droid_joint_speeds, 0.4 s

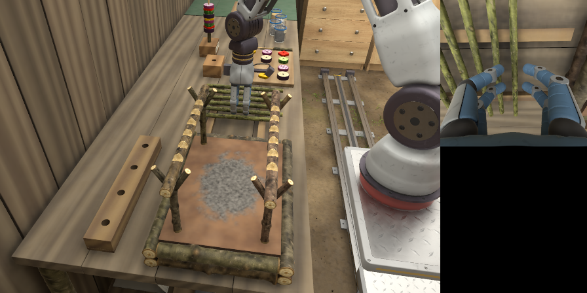R joints 37 32 117 0 32 -129, 673 -294 864, 0 1 -100, -2 100 1, 31, tips 19 -23 147, 18 24 147, -18 23 147, -18 -23 146. Torso joints 397. Camera 590 629 1435, 12 -78 -62, -99 -16 0

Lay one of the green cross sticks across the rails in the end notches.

[0.00, 0.02, 0.00, 0.00, -0.02, 0.00, 0.77, 0.000, 0.005, 0.000, 0.000, -0.006, 0.000, 0.000, -0.005, 0.000, 0.000, 0.003, 0.000, 0.000]
